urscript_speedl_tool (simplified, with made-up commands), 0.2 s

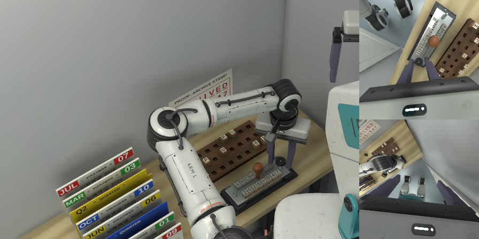R 322 961 902, 0 100 0, 100 0 -10, 128. L 158 1314 943, 0 100 0, -94 0 34, 38. Camera 2149, -7 76 64, 100 9 0

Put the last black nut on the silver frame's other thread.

right: speedl(in_tool([0.000, 0.000, 0.000, 0.00, 0.00, 0.00]), a=5)
right: rq_move(0)
left: speedl(in_tool([0.000, 0.000, -0.027, 0.00, 0.00, 0.00]), a=5)
left: rq_move(179)
